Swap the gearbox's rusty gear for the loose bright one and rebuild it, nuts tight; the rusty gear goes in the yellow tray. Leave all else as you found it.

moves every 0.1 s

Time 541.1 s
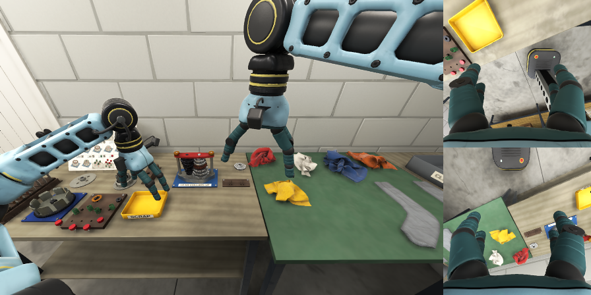C531 R516548318500600500408500539112t519434631i519566631m481566631r481434631e559513257 L439585337500600500592500461112t519566631i519434631m481434631r481566631e385559292 E523530

R501499498 L501499498
B503502503
B509506509
L500500500 B518512518
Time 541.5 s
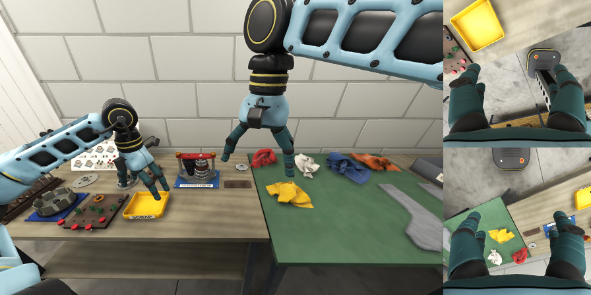C531 R516548319500600500408500540112t519434631i519566631m481566631r481434631e559513258 L439585338500600500592500461112t519566631i519434631m481434631r481566631e385559293 E523530

B528518528
B537524536
B543529543
B548533549
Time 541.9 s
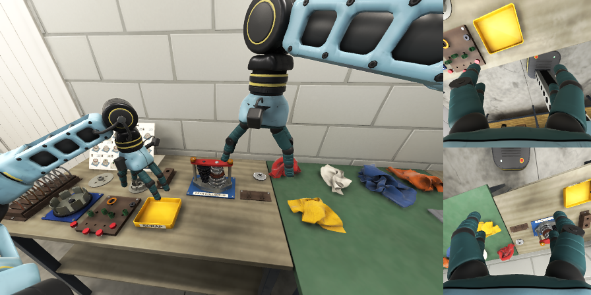C531 R516548319500600500408500539112t519434631i519566631m481566631r481434631e559513254 L439585338500600500592500461112t519566631i519434631m481434631r481566631e386559291 E523530

B552536553
B554538555
B555539556
B554538556
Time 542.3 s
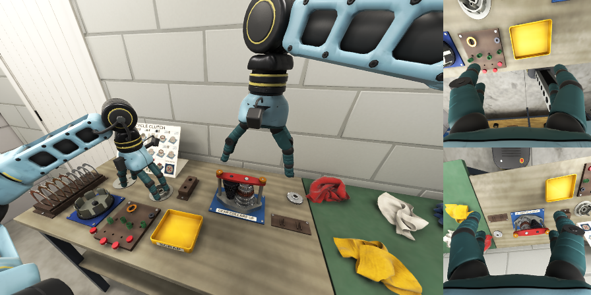C531 R516548318500600500408500539112t519434631i519566631m481566631r481434631e560513252 L439585337500600500592500461112t519566631i519434631m481434631r481566631e387559290 E523530

B552536553
B547532548
R501499496 B542528543
B535524536
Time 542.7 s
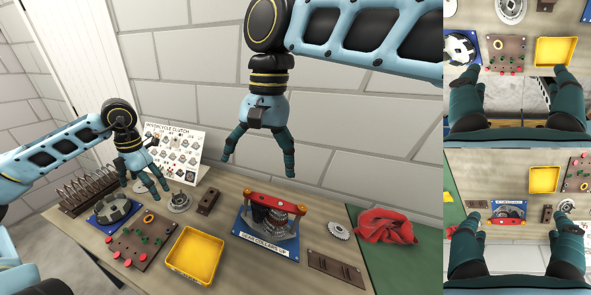C531 R516548318500600500408500539112t519434631i519566631m481566631r481434631e560512253 L439585336500600500592500461112t519566631i519434631m481434631r481566631e386559290 E523530

B528519528
B519512518
B509505509
hold
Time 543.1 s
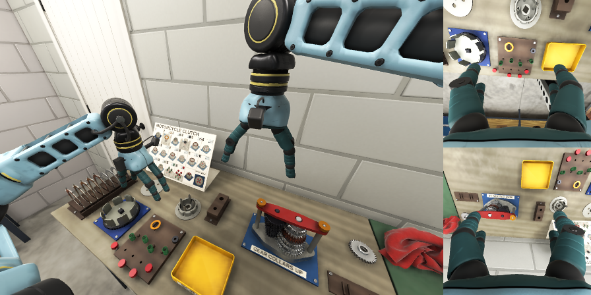C531 R517548317500600499408501539112t519434631i519566631m481566631r481434631e560512255 L439585336500600499592499461112t519566631i519434631m481434631r481566631e385559290 E523530

hold
hold
hold
hold
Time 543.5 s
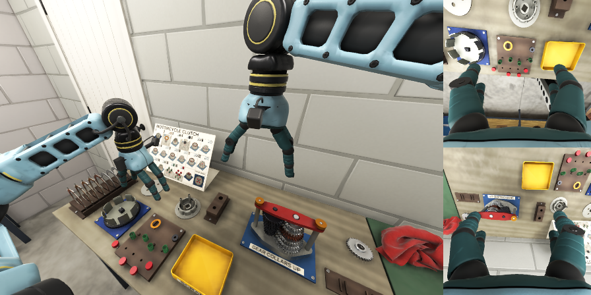C531 R516548319500600500408500540112t519434631i519566631m481566631r481434631e559513258 L439585337500600500592500461112t519566631i519434631m481434631r481566631e385559292 E523530

hold
hold
hold
E496503
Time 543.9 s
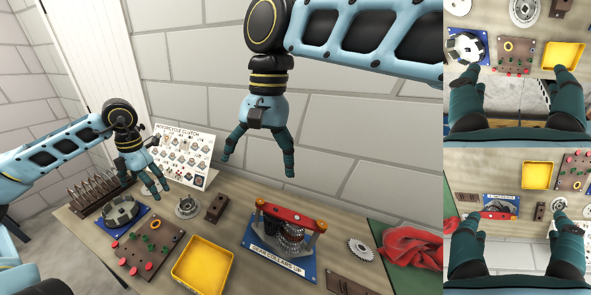C531 R516548318500600500408500539112t519434631i519566631m481566631r481434631e559513257 L439585337500600500592500461112t519566631i519434631m481434631r481566631e385559292 E523530

E476514
E447532
E421548
E412554
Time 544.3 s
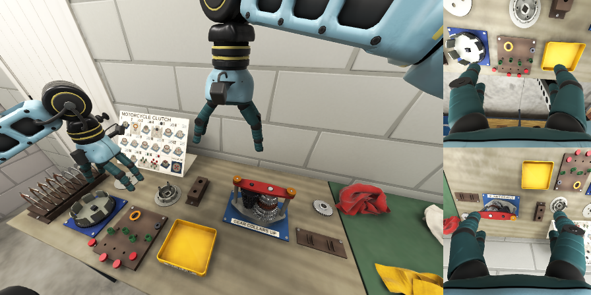C538 R497546321500600500402500518112t519434631i519566631m481566631r481434631e551510271 L417583322500600500598500482112t519566631i519434631m481434631r481566631e374556266 E510537

E425545
hold
hold
R501500499
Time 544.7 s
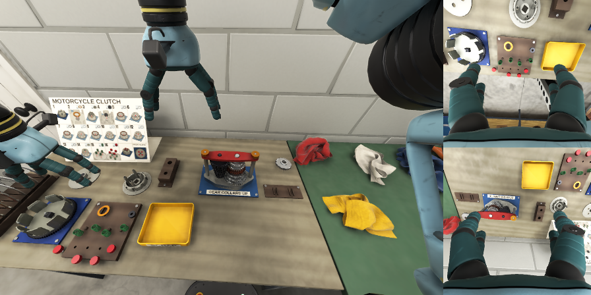C545 R478543320500600500400500498112t519434631i519566631m481566631r481434631e542508282 L400580305500600500600500502112t519566631i519434631m481434631r481566631e370554241 E498544

hold
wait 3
Rt500509500i500491500m500491500r500509500 Lt500490500i500510500m500510500r500490500
Rt500512500i500488500m500488500r500512500 Lt500488500i500512500m500512500r500488500
Rt500511500i500489500m500489500r500511500 Lt500489500i500511500m500511500r500489500
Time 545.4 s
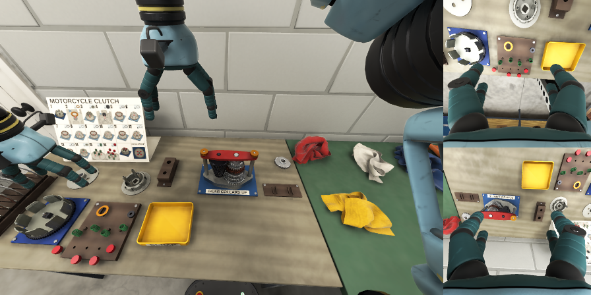C546 R478543320500600500400500497101t519442632i519559632m481559632r481441632e542508282 L400580304500600500600500503101t519558631i519441632m481441632r481559632e370554240 E498545

Rt500511499i500490499m500490499r500510499 Lt500489500i500511500m500511500r500489500
Rt500511500i500489500m500489500r500511500 Lt500489500i500511500m500511500r500489500
Rt500511500i500489500m500489500r500511500 Lt500489500i500511500m500511500r500489500
Rt500512500i500488500m500488500r500512500 Lt500489500i500511500m500511500r500489500
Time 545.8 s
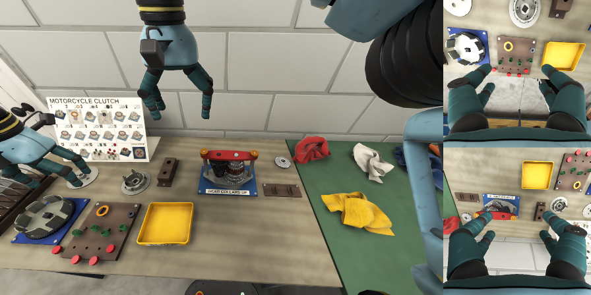C546 R478543320500600500400500497075t519455631i519547631m481547631r481453631e542508282 L400580304500600500600500503075t519545631i519454631m481454631r481546631e370554240 E498545

Rt500512500i500489500m500489500r500511500 Lt500489500i500511500m500511500r500489500
Rt500510500i500489500m500489500r500511500 Lt500490500i500511500m500511500r500489500
Rt500505500i500496500m500496500r500504500 Lt500495500i500509500m500509500r500491500
R503499497t500503500i500495500m500495500r500505500 L502499498t500496500i500505500m500505500r500495500
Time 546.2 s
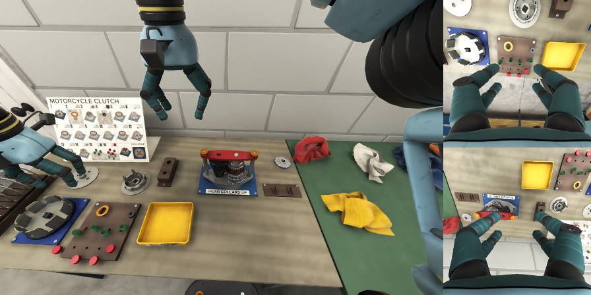C546 R478543320500600500400500497052t519467631i519535631m481535631r481465631e542508282 L400580304500600500600500503052t519533631i519466632m481466632r481535632e370554240 E498545

Rt500503499i500495499m500495499r500505499 Lt500496499i500505499m500505499r500495499
Rt500512497i500482496m500482496r500518496 Lt500488498i500515497m500515497r500485497
Rt500505499i500493499m500493499r500507499 Lt500500499i500501500m500501500r500499500
Rt500497501i500502501m500502501r500498501 Lt500503500
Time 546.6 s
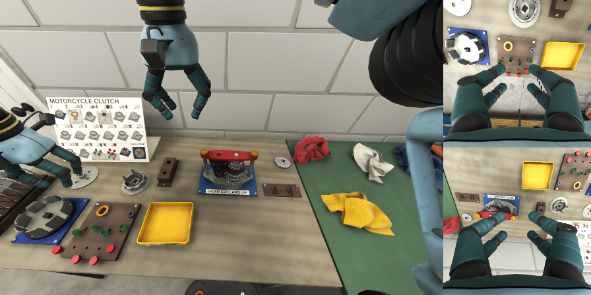C546 R478543319500600500400500497032t519476629i519524629m481524629r481476629e542508282 L400580304500600500600500503034t519525630i519475630m481475630r481525630e369554240 E498545

Li500494501m500494501r500506501
hold
R501500499
R500501501501502501500i500501500m500501500r500499500
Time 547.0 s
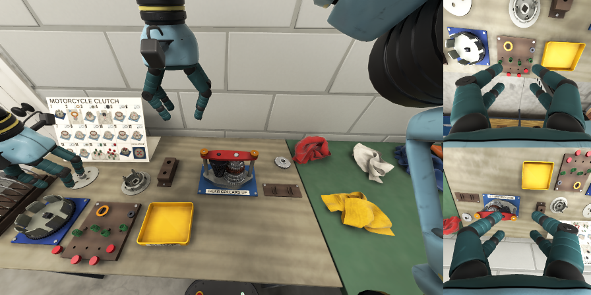C546 R478543319500600500400500497046t519469631i519531631m481531631r481469631e542508282 L400580304500600500600500503045t519531631i519469631m481469631r481531631e370554240 E498545

R499503504503505501500
R497505508506510502500
R495508512509515503500
R492510517512520505500e500502502
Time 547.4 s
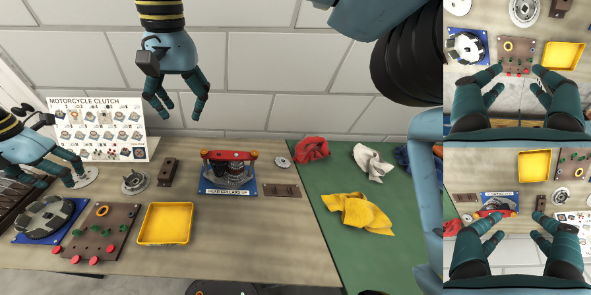C546 R476545323498600507400498510046t519469631i519531631m481531631r481469631e542508282 L400580304500600500600500503046t519531631i519469631m481469631r481531631e370554240 E498545

R489512522514524507500e500503503
R486513526516527509500e499503504
R483513530518530513500e499502503
R480512531520531517500e500502502
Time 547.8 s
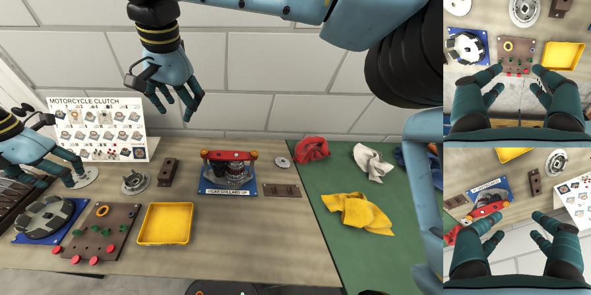C546 R471550333494596526409483539046t519469631i519531631m481531631r481469631e542508283 L400580304500600500600500503046t519531631i519469631m481469631r481531631e370554240 E498545

R477511532520532522500e500502502
R473509531520532527500e500502502
R469507529519530533500e501502503
R464504525517526538500e501503503
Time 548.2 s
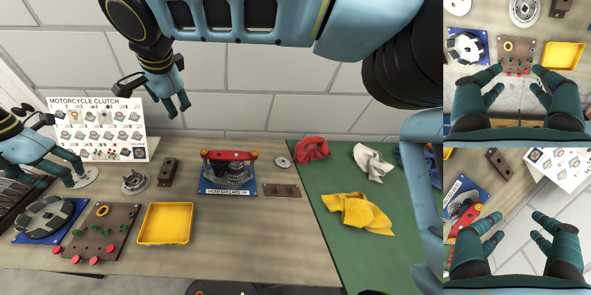C546 R461553344481583552438449560046t519469631i519531631m481531631r481469631e542509283 L400580304500600500600500503046t519531631i519469631m481469631r481531631e370554240 E498545

R458500520515519543500e503503504
R452494512512510548500e505503505
R447484502510497552500e509503506
R448474487510481549500
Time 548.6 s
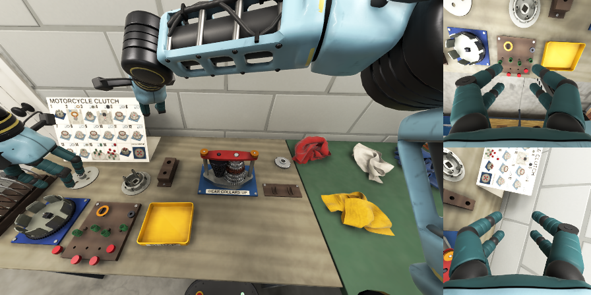C546 R444550349449555566482418554046t519469631i519531631m481531631r481469631e543510285 L400580304500600500600500503046t519531631i519469631m481469631r481531631e370554240 E498545

R455467473512466539500e520504508
R469468460515456526500e525506510
R485475452517451514500e528509512
R502488448517449505500e531512514
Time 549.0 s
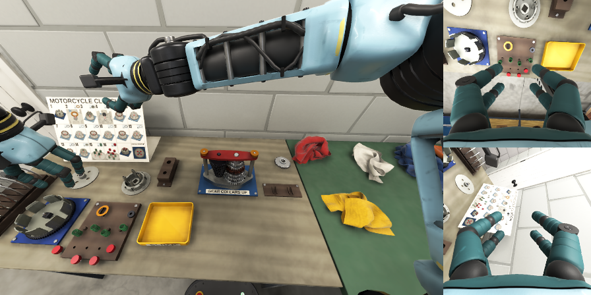C546 R433539337411526538487406532046t519469631i519531631m481531631r481469631e551511287 L400580304500600500600500503046t519531631i519469631m481469631r481531631e370554240 E498545

R518502450516451497500e532515515
R533520456514454489500e532518514
R548536466512460481500e532520514
R560549479511466474500e531522513
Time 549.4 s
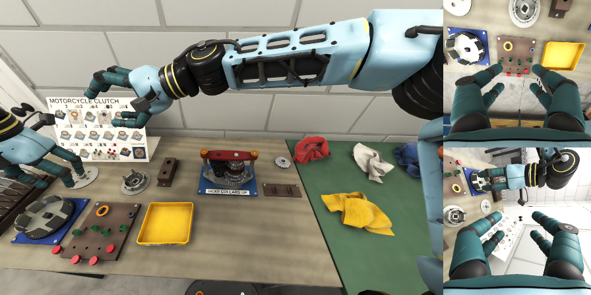C546 R443545322406534495466406506046t519469631i519531631m481531631r481469631e562516291 L400580304500600500600500503046t519531631i519469631m481469631r481531631e369554240 E498545

R571558492509473468500e530522511
R580564506509480464500e528523509
R587566516508487461500e527522507
R591563525508493459500e525521505
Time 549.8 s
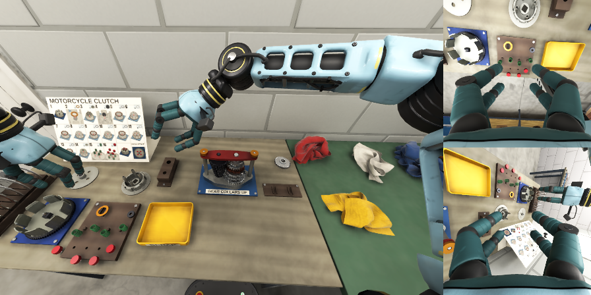C546 R469567323429568481433427486046t519469631i519531631m481531631r481469631e573523294 L400580304500600500600500503046t519531631i519469631m481469631r481531631e369554240 E498545

R593557530508499459500e522520504
R592549533508503460500e520518502
R589541533508506462500e517516501
R583533531508509465500e515514501
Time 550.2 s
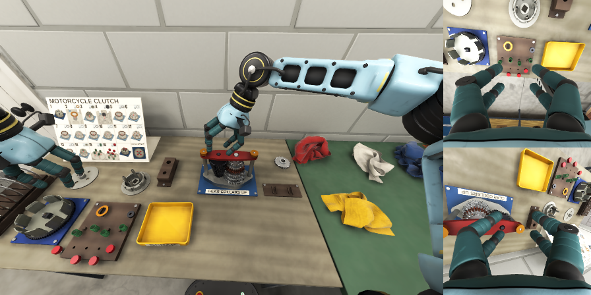C546 R499584333464593489408463485046t519469631i519531631m481531631r481469631e581530295 L400580304500600500600500503046t519531631i519469631m481469631r481531631e369554240 E498545

R576525527507510469500e513512500
R566517522506510474500e511511500
R555512517505509478500e508509500
R543508513505507483500e506507500
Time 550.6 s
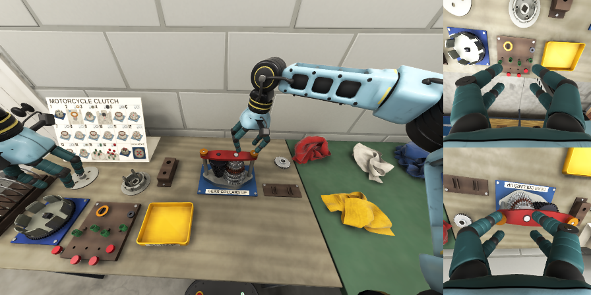C546 R521590341491600497401491494046t519469631i519531631m481531631r481469631e585534294 L400580304500600500600500503046t519531631i519469631m481469631r481531631e369554240 E498545

R530505509504505488500e503504500
R518502505502503493500e501502500
Re499501501
hold
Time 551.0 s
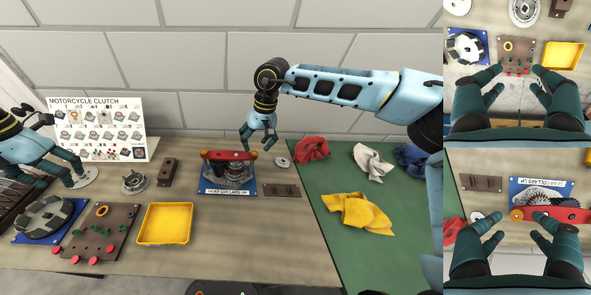C546 R527591343499600500400499497046t519469631i519531631m481531631r481469631e586535294 L400580304500600500600500503046t519531631i519469631m481469631r481531631e369554240 E498545

R501500499
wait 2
L502499499500501501500
L503497503500503501500
L506494511500508502500
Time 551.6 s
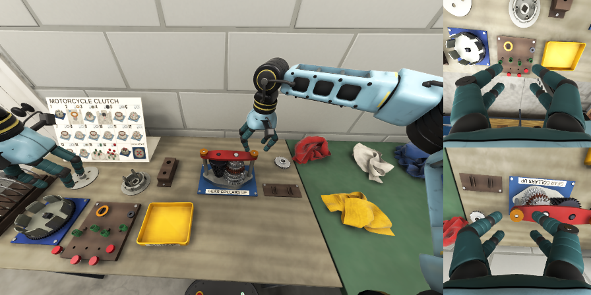C546 R527591343500600500400500497046t519469631i519531631m481531631r481469631e586535294 L400580304500600500600500502046t519531631i519469631m481469631r481531631e369554241 E498545

L510491521500514503500
L517489532500521505500
L527489542500528506500
L540490551500535506500
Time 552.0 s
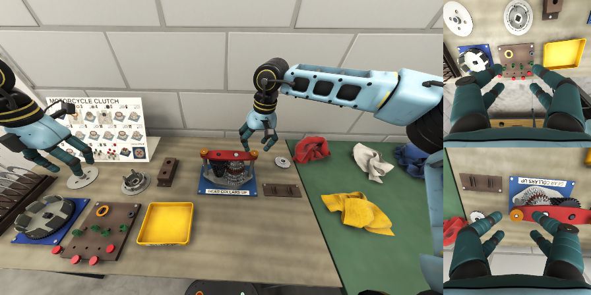C546 R527591343500600500400500497046t519469631i519531631m481531631r481469631e586535294 L404577314495600500598505481046t519531631i519469631m481469631r481531631e372545250 E498545

L554494557499541505500e533466563
L569499559499546504500
L584507557498549502500
L596514551498550500500
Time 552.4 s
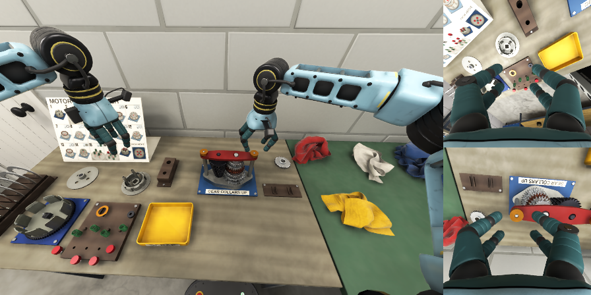C546 R527591343500600500400500497046t519469631i519531631m481531631r481469631e586535294 L424576333490599501577508436046t519531631i519469631m481469631r481531631e385534271 E498545

L605521542498550497500
L607525531498548495500e567502554
L603527519498544494500e565507544
L593526509498539494500e559510534
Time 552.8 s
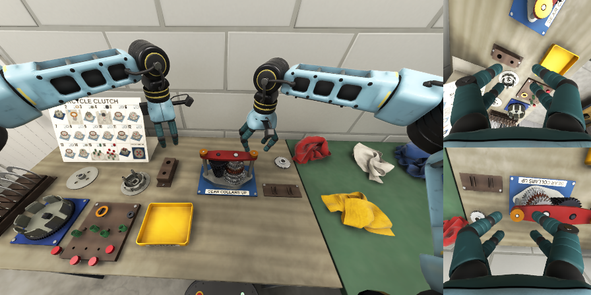C546 R527591343500600500400500497046t519469631i519531631m481531631r481469631e586535294 L458584345493600501532503405046t519531631i519469631m481469631r481531631e407533290 E498545

L578523501498532494500e549512525
L558518497499523494500
L536511497499514496500
L517505497500507497500
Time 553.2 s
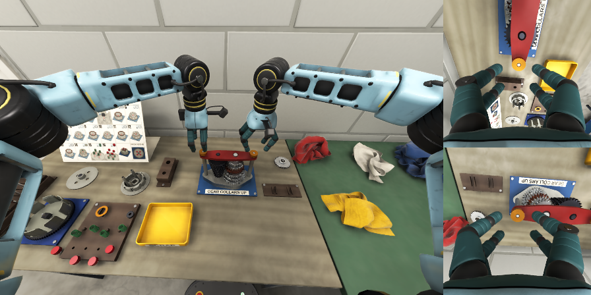C546 R527591343500600500400500497046t519469631i519531631m481531631r481469631e586535294 L480590345499600500502500400046t519531631i519469631m481469631r481531631e421536297 E498545

hold
hold
hold
L500499499
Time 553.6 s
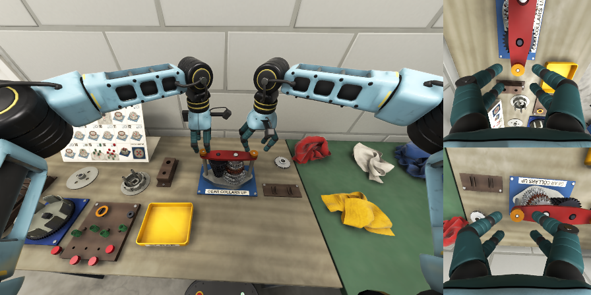C546 R527591343500600500400500497046t519469631i519531631m481531631r481469631e586535294 L482591345500600500500500400046t519531631i519469631m481469631r481531631e421537297 E498545

hold
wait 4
R500500499501499500500t500501500i500498500m500498500r500502500 L499500499500501500500t500499501i500501500m500501500r500499500
R500505498501493499500t500512500i500488500m500488500r500512500 L499502499500507500500t500489501i500512500m500512500r500488500
R500510498501487499500t500509498i500486497m500486497r500514497 L499505499501514500500t500488500
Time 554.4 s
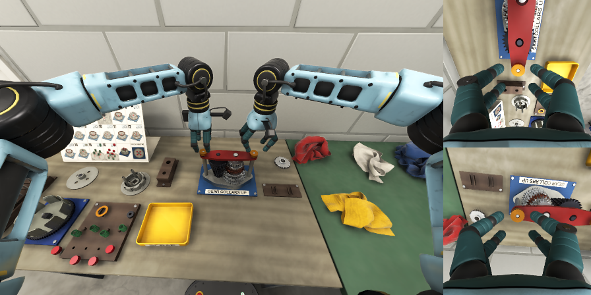C546 R527592343500600500400500493035t519475631i519526631m481526631r481474631e586535294 L482591345500600500496500400035t519525632i519474631m481474631r481526631e421537297 E498545

R500515497500482499500t500504500i500496500m500496500r500504500 L499507498501519500500t500491498i500513497m500514497r500487497
R500517498500480500500t500503499i500496499m500496499r500504499 L500508498500522500500t500496500i500504500m500504500r500496500
R500518498500479500500t500515495i500479492m500479492r500521492 L500509498500522500500t500489497i500515495m500515495r500485495
R500517497500481500500t500503500i500498500m500498500r500502500 L500509499500523500500t500501501i500499501m500499501r500501501
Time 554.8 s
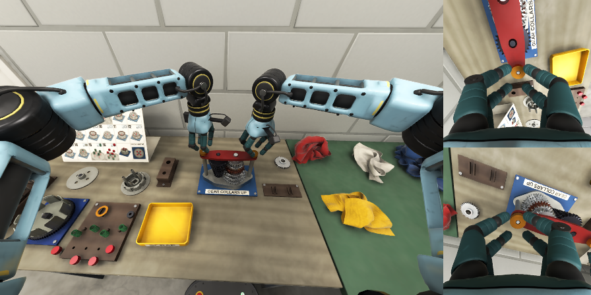C546 R527598342500600500404500471011t519485628i519512628m481512628r481488628e587537294 L482594345500600500472500404012t519515630i519487629m481487629r481513629e421539298 E498545

R500514498500487500500t500507498i500488496m500488496r500512496 L499509499500523500500t500502501m500497501
R500510498500493500500t500495503i500509504m500509504r500491504 L499508498500523500500
Rr500493503 L499508498500523500500
R500503499i500509503m500510503 L500508498500523500500
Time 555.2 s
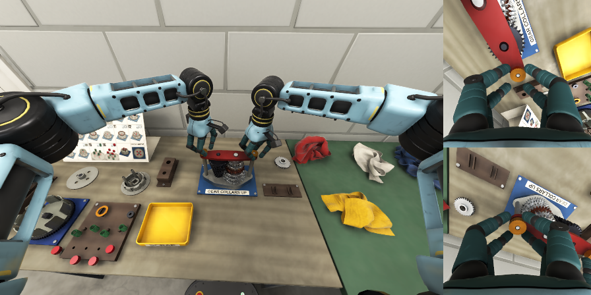C546 R527601342500600500407500463019t519482631i519517631m481516630r481483630e587539295 L482597345500600500447500415021t519519631i519482631m481482631r481518631e420541298 E498545

Ri500504501 L500508499500522500500
L499508499500520500500
Rm500504502 L499508499500513500500
Rm500504502 L499508499500507500500
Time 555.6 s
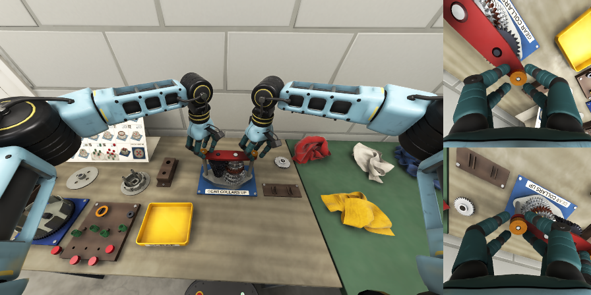C546 R527601342500600500407500463022t519481631i519519631m481517630r481481631e587539295 L482600345500600500431500428022t519519631i519481631m481481631r481519631e420543299 E498545

Rm500505502
hold
Rm500506502
hold
Rm500506502
hold
R499502499m500507502 Li500499501
R499503499
hold
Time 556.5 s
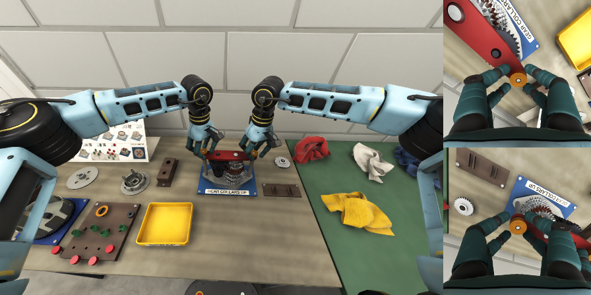C546 R527601342500600501407500463022t519481631i519519631m481518631r481481631e587540295 L482601345500600500430500429021t519519631i519482631m481481631r481519631e420544299 E498545

Li500498501
Rm500508502
R500503499
hold
Rm500509502
Rt500505500i500495500m500500502r500505500 Lt500494499i500504500m500504500r500496500
R499501499m500497501 L499499499t500494500
R499498499t500505500i500495500r500505500 L499498499i500505500m500504500r500496500
